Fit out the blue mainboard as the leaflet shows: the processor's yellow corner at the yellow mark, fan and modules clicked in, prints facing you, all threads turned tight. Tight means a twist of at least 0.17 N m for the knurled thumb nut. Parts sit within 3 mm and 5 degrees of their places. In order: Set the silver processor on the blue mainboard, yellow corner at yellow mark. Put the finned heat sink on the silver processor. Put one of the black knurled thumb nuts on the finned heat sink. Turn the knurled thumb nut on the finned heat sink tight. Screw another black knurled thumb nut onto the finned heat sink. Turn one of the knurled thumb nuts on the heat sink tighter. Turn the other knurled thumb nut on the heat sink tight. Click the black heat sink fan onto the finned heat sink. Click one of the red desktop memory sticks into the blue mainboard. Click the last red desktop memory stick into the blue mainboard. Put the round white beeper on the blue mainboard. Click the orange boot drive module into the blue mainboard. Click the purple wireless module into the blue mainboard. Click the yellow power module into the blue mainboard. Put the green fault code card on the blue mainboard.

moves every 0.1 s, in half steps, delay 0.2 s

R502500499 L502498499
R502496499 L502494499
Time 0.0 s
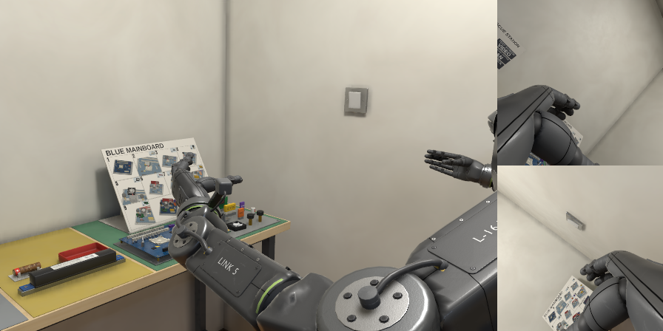C511 R624548545402482498499495600081t513490603i518589604m503590605r489590602l476588586e680569451 L481536440546483587587527460080t513510603i518411604m503411605r489410602l476412586e525548334

R502484499e500486500 L502484499e500486500
R502468499e500470500 L502470499e500470500
R502452499e500454500 L504452498e500454500
R502440499e503444501 L504440498e499444498
R504434498e504440500 L504434498e499440498
R503438497e502442499 L502436499e499442498
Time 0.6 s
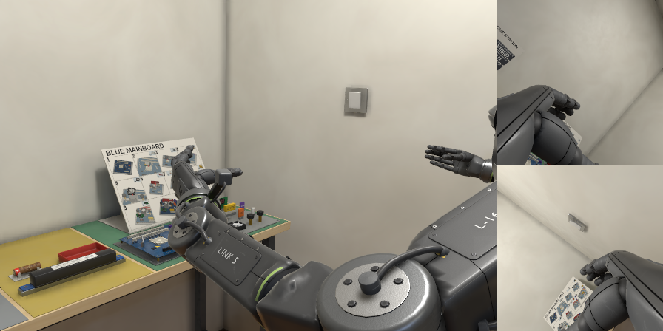C511 R624543546402483498499495600081t513490603i518589604m503590605r489590602l476588586e680562451 L481530441546483587587527460080t513510603i518411604m503411605r489410602l476412586e525541334

R502444499e500446500 L502442499e500444500
R502444499e500446500 L501442497e500446500
R502446499e500446500 L502444499e500446500
R502444499e500446500 L502444499e500446500
R502446499e500446500 L502446499e500446500
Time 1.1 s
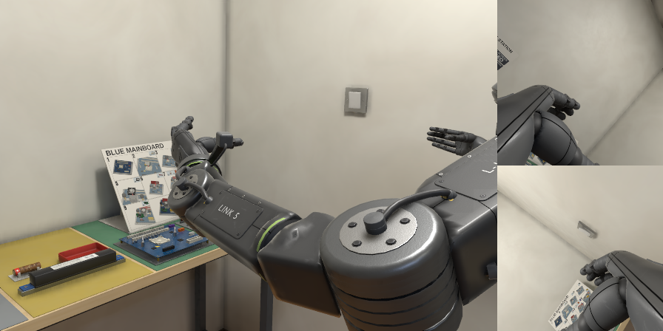C511 R624530546402483498499495600081t513490603i518589604m503590605r489590602l476588586e681550451 L481517440546483587587527460080t513510603i518411604m503411605r489410602l476412586e525529334

R501498497500500500500 L501498497
hold
L503496497
hold
hold
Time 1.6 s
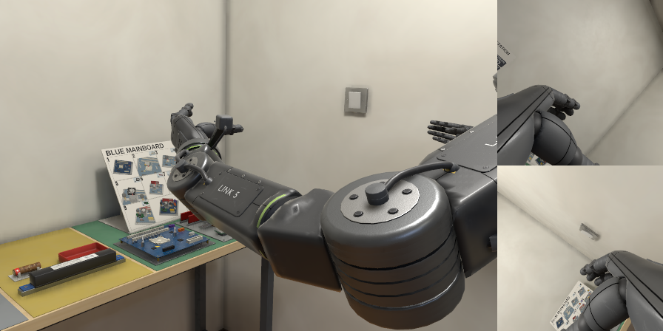C511 R624528546402482498499496600081t513490603i518589604m503590605r489590602l476588586e681548451 L481514441546483587587527459080t513510603i518411604m503411605r489410602l476412586e525527334

hold
R497500497
R477508497502494499500
R441524495506486498500
R394542491508476494500
R346556482514464492500e465536565
